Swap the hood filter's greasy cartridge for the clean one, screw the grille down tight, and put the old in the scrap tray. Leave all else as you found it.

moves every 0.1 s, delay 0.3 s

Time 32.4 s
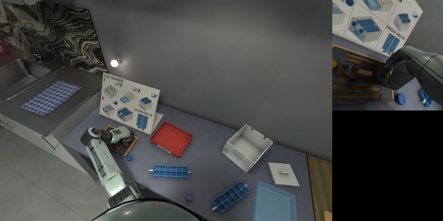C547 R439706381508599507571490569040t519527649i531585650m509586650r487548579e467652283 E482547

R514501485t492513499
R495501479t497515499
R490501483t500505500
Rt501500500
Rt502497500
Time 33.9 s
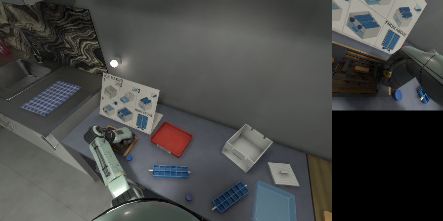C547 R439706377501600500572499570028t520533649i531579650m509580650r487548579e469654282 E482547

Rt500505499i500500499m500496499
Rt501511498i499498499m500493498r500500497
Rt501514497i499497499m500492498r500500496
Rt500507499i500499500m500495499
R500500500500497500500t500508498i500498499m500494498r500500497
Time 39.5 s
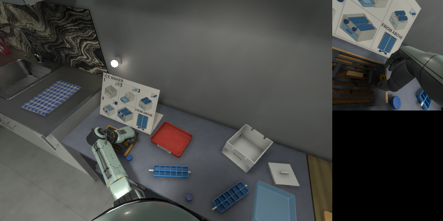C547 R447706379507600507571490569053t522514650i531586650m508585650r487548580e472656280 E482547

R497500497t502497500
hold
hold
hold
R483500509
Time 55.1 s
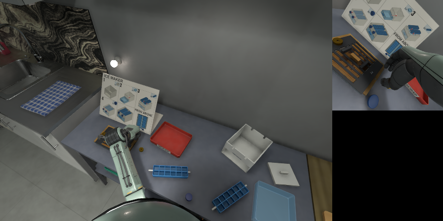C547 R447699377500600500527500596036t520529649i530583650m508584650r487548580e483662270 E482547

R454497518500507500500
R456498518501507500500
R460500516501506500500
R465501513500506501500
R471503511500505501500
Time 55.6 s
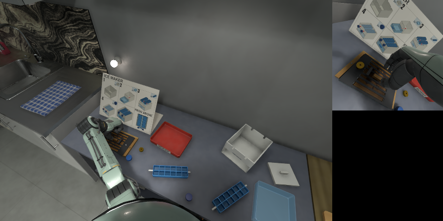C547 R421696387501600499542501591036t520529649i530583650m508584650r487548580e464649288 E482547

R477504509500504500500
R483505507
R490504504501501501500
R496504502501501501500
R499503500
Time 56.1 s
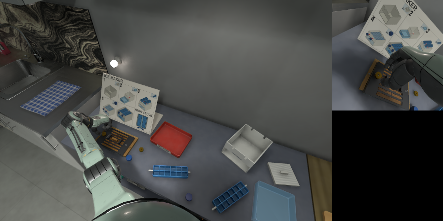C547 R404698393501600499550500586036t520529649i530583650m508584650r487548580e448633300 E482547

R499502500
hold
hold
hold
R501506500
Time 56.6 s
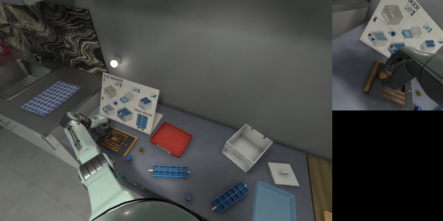C547 R401699394500600500551500586036t520529649i530583650m508584650r487548580e445629302 E482547

R501513500
R501515500
R500513500t500501500i500499500m500498500
R500510500m500499500
R500507499t500507499i500497500m500497499r500500499
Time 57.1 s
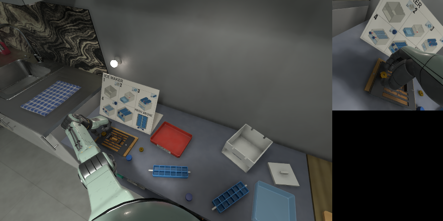C547 R402702394500600500551500586036t520529649i530583650m508584650r487548580e445628302 E482547

R500504500t500501500i500499500m500499500r500501500
Rt500503500i500497500m500497500r500500501
Rt501508498i500496499m500496499r500500499
Rt500499500i500499500m500499500r500499500
Ri500497500m500497500
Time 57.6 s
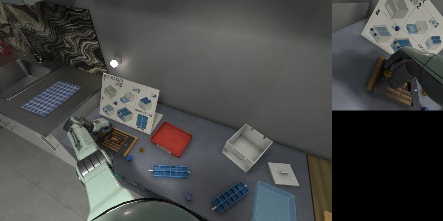C547 R402708394500600500551500586030t520532648i530581650m508581650r487549579e444626303 E482547

R501499500i500497501m500497501r500500501
Rm500496500
Ri500495500m500495500
Ri500494500m500495500
Ri500494499m500499500
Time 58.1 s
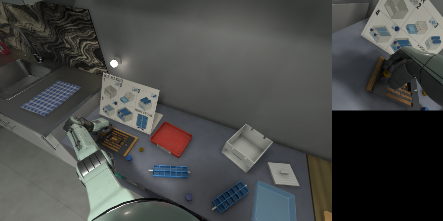C547 R402707394500600500551500586027t520532648i530577650m508577650r487548580e444626303 E482547

Rt500505500i500498499m500498499r500500499
Rt501514497i499495497m500495497r500500497
Rt502523494i498491496m500491496r500500496
R500500500500498500500t502517495m500492497
R500500501500490500500t501517495i498490497m499491496r500500496
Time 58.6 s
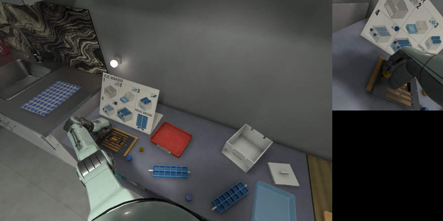C547 R402707394500600500551500586021t519532648i531572650m508573650r487548580e444626303 E482547

R500499501500482500500
R500499500500479500500t501519495i499489497r500500497
R501500500500477500500t502523493i498487496m500489496r500501497
R500500500500474501500t502525492i498486495m500488495r500501497
R500500500500472501500r500501497
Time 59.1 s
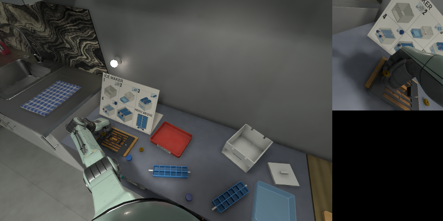C547 R402707394501600500534500594018t520534648i530572649m508572649r487548574e448632300 E482547

R501500500501479501500r500501497
hold
hold
R500500499499490500500t501524492i498488495m499489495r500502498
R500500499500482500500t501515496i499492497m499493497r500501499
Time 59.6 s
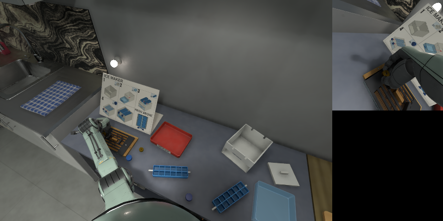C547 R402707394500600500492500600018t520535648i531571650m508572649r487550569e458642295 E482547

R501500500500488500500t500505499i499497499m500497499
R501499500500496500500t500499500i499500500m501500500r500499501
R500500500i499500500m501501500r500499501
Rt500499500i500500499
Ri500501500m500501500
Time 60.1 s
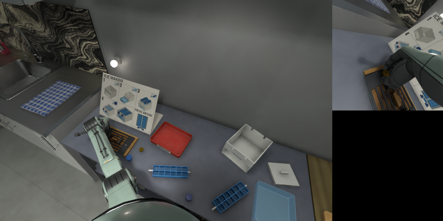C547 R402707394500600500476500597019t520534648i531572650m508572649r487551567e461644295 E482547

Rt500498500i500502500m500503500
Rt500497500i500502500
Ri500502500
Rt500500499r500500501
R498499500t499500500i500505500m500504500r500499505
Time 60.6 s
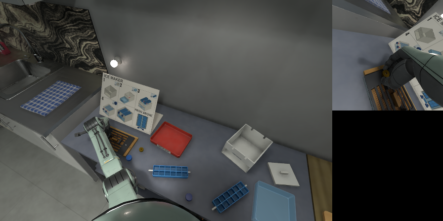C547 R402707394500600500475500597024t520532648i531574650m509575650r487550568e461644295 E482547

R488498500502500501500t500497500i500508500m500507500r500498507
R477497501505500502500t500495501i500509500m499509500r500498508
R476497503507500502500t500497500r500499506
R483498508507500501500t500499500r500500504
R495499516m500501500
R507499521
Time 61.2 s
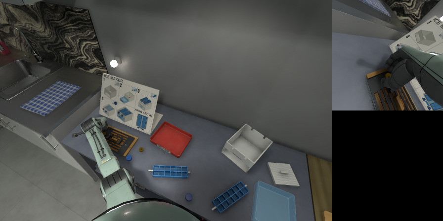C547 R396707395499600504475496597036t520528648i531583650m509583650r487548575e459643295 E482547

R516500509
R519500493
R522501487
R522501487t492492501
R513502484t486488502
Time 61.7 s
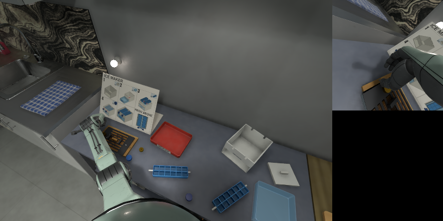C547 R395706401497600510475490596038t522529648i531586650m508586650r487548579e457640298 E482547

R500505482t484488502
R481505496t488493500
R469501511t499500500
R480499520t504503500
R501499522
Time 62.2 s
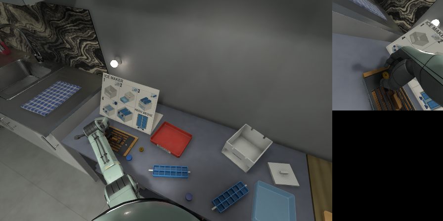C547 R400706394497599510476490596042t518525649i531586650m508586650r487548579e462648290 E482547

R515499510
R520499494
R522500488t497500500
R523501489t491495500
R513502486t488496500
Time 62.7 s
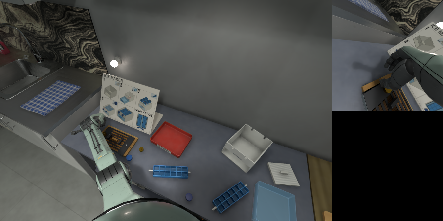C547 R395706401498600510475490596040t522527649i531586650m508586650r487548579e457639298 E482547

R499502483t486499499
R481500494t494501499
R470501509t501501500
R479500520t504501500
R499500523
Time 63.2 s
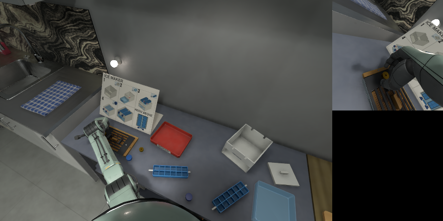C547 R400706394497599510476490596041t517525649i531586650m508586650r487548579e462648290 E482547

R514499512
R519498495
R522500488
R523501489t492496501
R514502487t488495501
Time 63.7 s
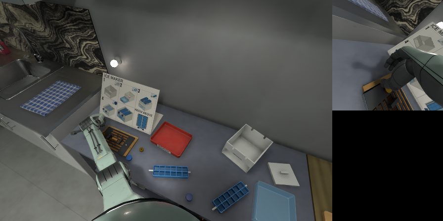C547 R395706401498600509475490596039t521527648i531586650m508586650r487548579e457639298 E482547

R501503483t486497500
R483501493t492500500
R470501507t500501500
R477500519t503501500
R497500524t504501500
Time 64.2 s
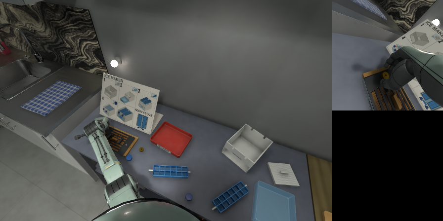C547 R400706394497599510476490596042t518525649i531586650m508586650r487548579e463648290 E482547

R514499514
R520498497
R522500488
R524501489t492496500
R515502487t489496500
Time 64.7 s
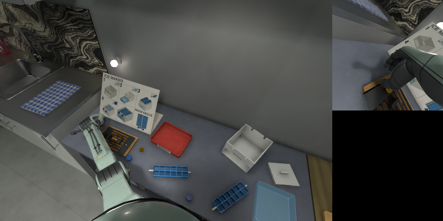C547 R395706401498600509475490596040t521527649i531586650m508586650r487548579e457639298 E482547

R502502483t486499499
R484500492
R470501506t500501500
R475500518t503501500
R496500523
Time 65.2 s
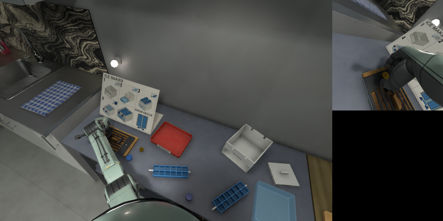C547 R400706394497599510476490596041t518525649i531586650m508586650r487548579e463648290 E482547

R513499516t502501500
R519499499
R522500488
R524501488t493496501
R516502487t489494501
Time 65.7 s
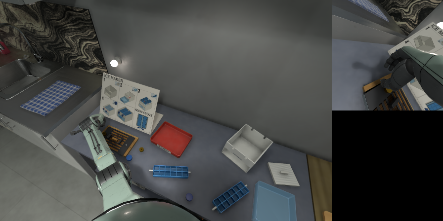C547 R394706402498600509475490596040t520527648i531586650m508586650r487548579e457639298 E482547

R504502483t485496500
R496501486t490499499
R496501492t500501500
R497500497t504501500
hold
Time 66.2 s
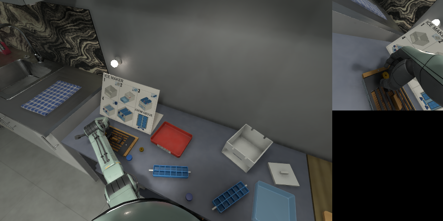C547 R401706395497599510476490596042t518525649i531586650m508586650r487548579e463648290 E482547

Rt502501500
R492500505
R477502513
R476502519
R492501523
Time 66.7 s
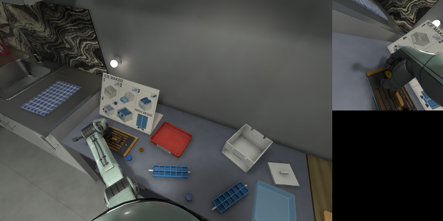C547 R400706392498599510475490596041t519526649i531586650m508586650r487548579e463648289 E482547

R509499518
R518498502
R521500489
R523501488
R519501488t490495500
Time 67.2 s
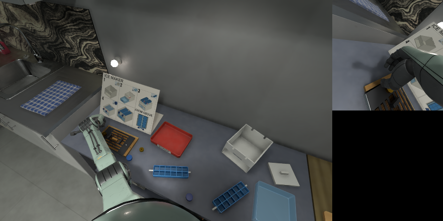C547 R394707402498600509475490596040t519527649i531586650m508586650r487548579e457638299 E482547

R506501484t487498500
R489501489t490501499
R474501502t499501500
R472500515t503501500
R489500522
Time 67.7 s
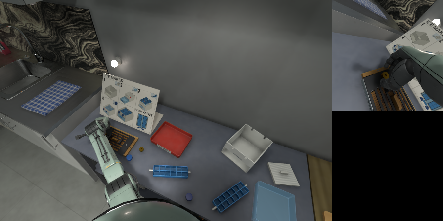C547 R401706395497599510476490596042t519525649i531586650m508586650r487548579e463647291 E482547

R508500519
R518499504
R521499490
R523500488
R520500489t490497500
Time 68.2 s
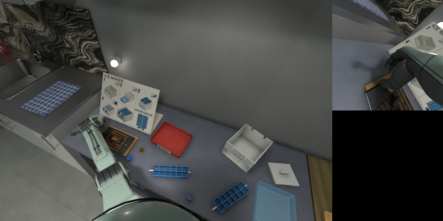C547 R394707401498600510475490596041t519526649i531586650m508586650r487548579e457639299 E482547

R507501485t488499500
R491501487t490502499
R475501500t498501500
R471500514t502501500
R487500522t504500500
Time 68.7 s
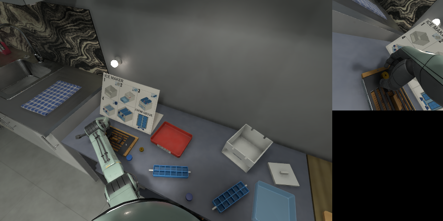C547 R401706395497599510476490596041t519525649i531586650m508586650r487548579e463647291 E482547

R507500521t503500500
R518499506
R520499491
R523500488t495498500
R521501488t491497500
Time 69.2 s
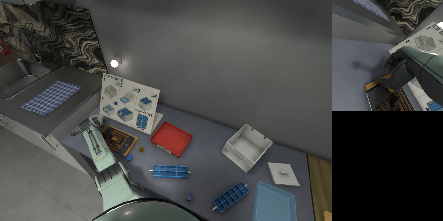C547 R394707402498600510475490596040t519526648i531586650m508586650r487548579e457638299 E482547

R509502485t487498500
R492501486t489501499
R476500498t497501500
R471500513t502501500
R485500522
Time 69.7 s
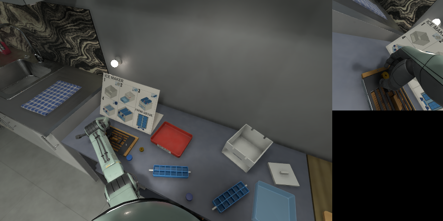C547 R402707397498599510476490597042t522525649i531586650m508586650r487548579e464647292 E482547

R505500521t503501500
R517499507
R520499492t501500500
R523500488
R522501489t491496500
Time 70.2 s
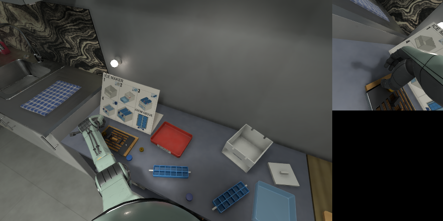C547 R394707401498600510475490596041t518526648i531586650m508586650r487548579e457638299 E482547

R510502486t488498500
R494501485t489501500
R478500497t497501500
R471501511t502501500
R483500521
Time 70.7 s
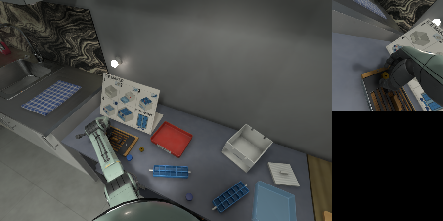C547 R402707397498599510476490597042t523524649i531586650m508586650r487548579e464647292 E482547

R503500522
R516499509
R520499493t501500500
R523500488
R522501489t492497500
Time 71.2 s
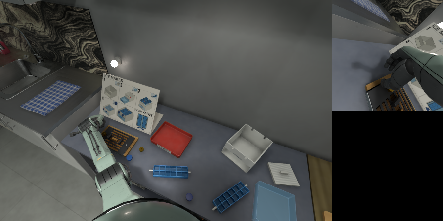C547 R394707401498600510475490596041t519526649i531586650m508586650r487548579e457638299 E482547

R511501486t488498500
R496501484t488501499
R480500496t496501500
R470501510t501501500
R481500520t503501500
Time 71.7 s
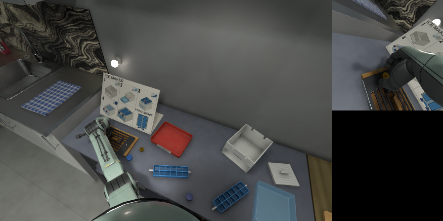C547 R401707396497599510476490596042t520525649i531586650m508586650r487548579e463647292 E482547

R502500523t503501500
R516499511
R519499494
R522500487t497498500
R523501489t492496500
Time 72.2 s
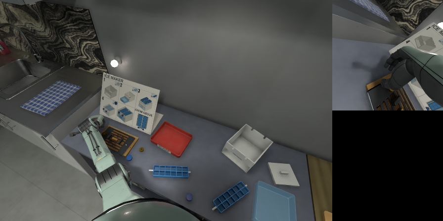C547 R394707401498600510475490596040t518527648i531586650m508586650r487548579e457639299 E482547

R513502487t488496500
R500501483t487500500
R495500487
R496501493t501501500
Rt504501500
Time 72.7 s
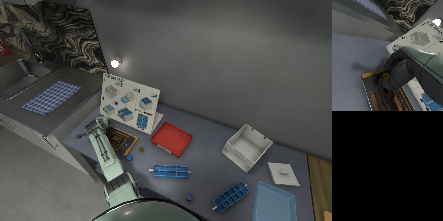C547 R402707398498599510476490597042t525524649i531586650m508586650r487548579e464647292 E482547

hold
R499500502
R486498508
R473495516
R482496522
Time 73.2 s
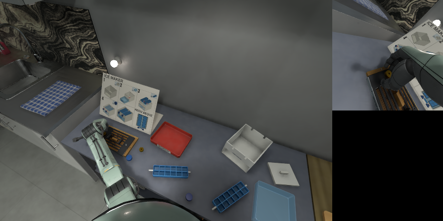C547 R400707393498599510475490596041t519526649i531586650m508586650r487548579e463648289 E482547

R501499523
R515500510
R520499494
R522500488
R522501489t492496500
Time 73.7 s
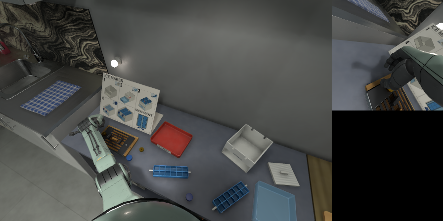C547 R393706400498600510475490596041t519526649i531586650m508586650r487548579e457639299 E482547

R512502486t488495500
R500502483t486498500
R482501494t493500500
R469501509t500501500
R478499520t503502500
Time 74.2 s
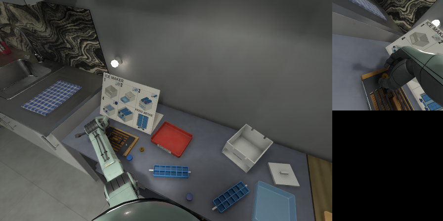C547 R402705397497599510476490597042t522525649i531586650m508586650r487548579e464647292 E482547

R499500523t504501500
R515500512
R520498495
R522500488
R523500489t492496500
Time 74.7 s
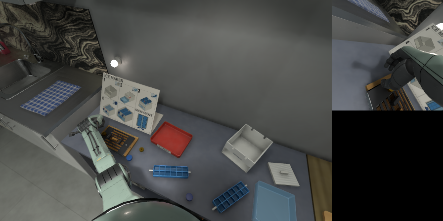C547 R394706401498600510475490596041t518526649i531586650m508586650r487548579e457639299 E482547

R514501487t488497500
R499502484t487500500
R482501493t494501500
R470500507t501501500
R477499519t503501500
